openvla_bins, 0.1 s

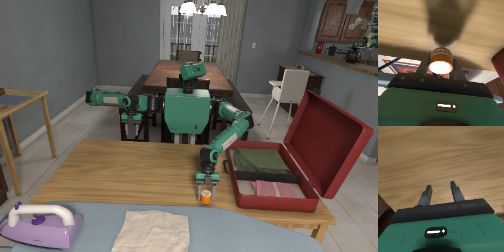R -345 41 1467, -6 91 40, 100 5 3, 48. L 82 344 1169, -6 100 6, 100 6 2, 55. Base. Camera 1633, 6 -91 -41

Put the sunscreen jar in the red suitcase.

128 128 128 128 128 128 112 128 127 129 128 128 128 103 128 128 128
